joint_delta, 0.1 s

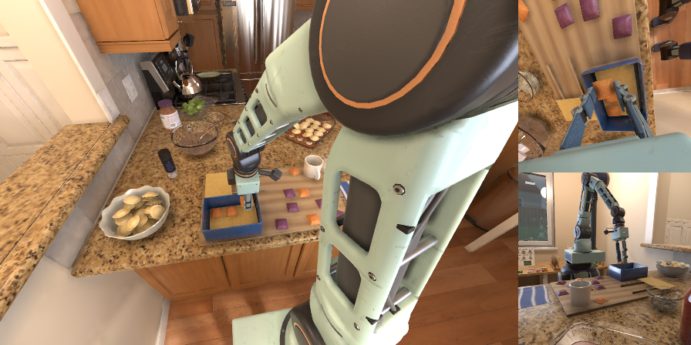R joints -14 7 2 130 -7 30 112, 425 95 1037, 24 0 -97, -97 0 -24, 42. Torso joints 412. Base. Camera 2 122 1553, 72 -12 -68, -16 -99 0

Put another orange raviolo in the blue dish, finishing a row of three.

R502501500499503501496498 B500500500
